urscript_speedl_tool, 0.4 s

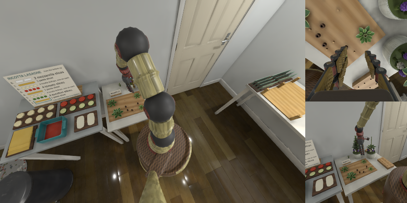R -185 765 594, 11 99 -2, 38 -2 93, 42. Base. Camera 959, 0 86 51, 100 0 0

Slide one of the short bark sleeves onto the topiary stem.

speedl(in_tool([0.077, -0.169, 0.152, 0.02, 0.15, 0.22]), a=5)
rq_move(201)
set_base([0.000, 0.000, 0.000])
